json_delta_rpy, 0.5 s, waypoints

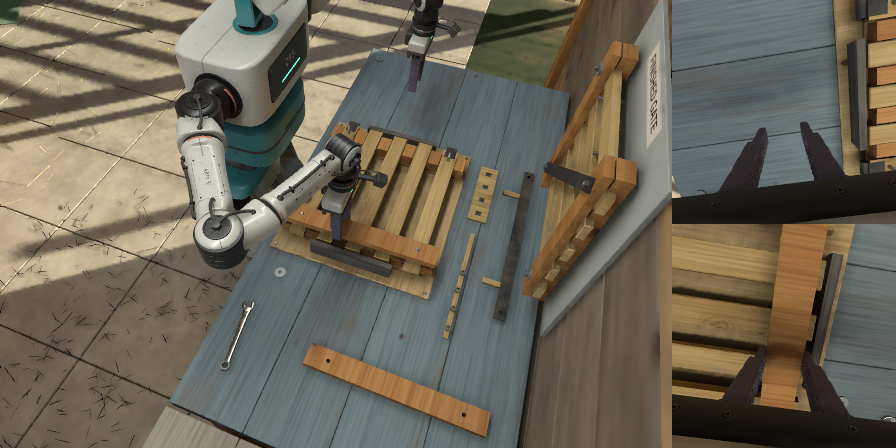R 362 -215 78, 0 1 -100, 0 -100 -1, 49. L 390 329 128, 0 0 -100, 0 -100 0, 48. Base. Camera 594 -849 1023, -21 55 -81, 93 36 0

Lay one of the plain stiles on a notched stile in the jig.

{"right": {"position": {"x": -0.8, "y": 1.1, "z": -7.0}, "rotation": {"roll": -0.1, "pitch": -0.2, "yaw": 0.2}, "grip": 0.30}, "left": {"position": {"x": -0.1, "y": -0.3, "z": 0.3}}}
